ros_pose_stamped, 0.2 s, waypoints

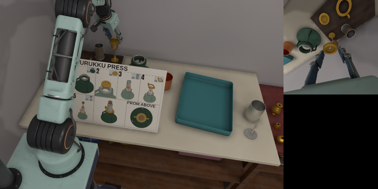R 724 -35 209, 37 -14 -92, 38 93 1, 56. Base. Camera -319 -268 964, 67 4 -75, 13 -99 6
pose: {position: {x: 0.7243, y: -0.0346, z: 0.2088}, orientation: {x: 0.188, y: 0.961, z: -0.036, w: 0.198}}
gripper: {position: 0.0556}
base: {forward: 0.0000, left: 0.0000, turn_left: 0.000}

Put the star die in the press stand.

pose: {position: {x: 0.7111, y: -0.0838, z: 0.2128}, orientation: {x: 0.146, y: 0.969, z: -0.028, w: 0.195}}
gripper: {position: 0.0479}
